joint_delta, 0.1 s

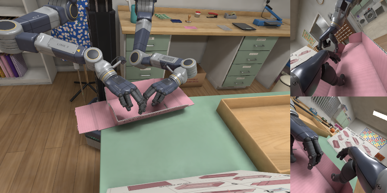R joints 38 82 -101 93 20 -33 72, 625 -58 879, 45 21 -87, 79 36 49, 57, tips 15 11 124, 24 82 125, 6 83 125, -10 40 66, -22 39 60. L joints -23 46 49 69 36 -101 -83, 570 35 826, 14 -49 -86, -22 83 -51, 49, tips 17 -19 120, 24 -83 125, 7 -83 125, -10 -40 66, -22 -39 59. Torso joints 469. Base. Camera 1032 -237 1310, -68 36 -64, 41 91 8

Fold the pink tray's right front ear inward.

R435523488443590421499499t500500500i500500500m500500500r500500501l501501500 L500494504490502505490519t500519502i500500500m499501500r500500501l500500500
